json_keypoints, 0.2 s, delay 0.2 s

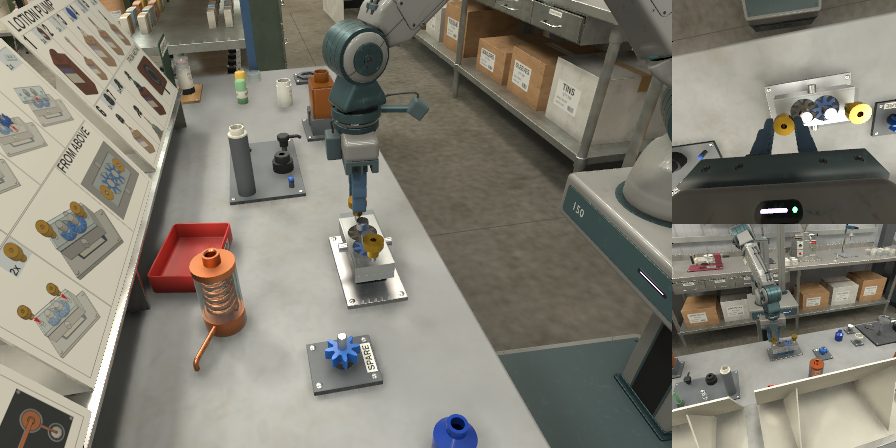R 582 -31 901, 0 0 -100, 3 100 0, 28. Base. Camera 681 594 1296, -8 -81 -57, -99 13 -4
{"arm": {"points": [582.4, -31.1, 1020.7, 581.4, -55.6, 900.8, 582.7, -7.4, 900.6]}, "base": [0.0, 0.0, 0.000]}

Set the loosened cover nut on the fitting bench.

{"arm": {"points": [583.0, -31.3, 1019.6, 589.7, -38.0, 899.5, 574.5, -25.0, 899.6]}}
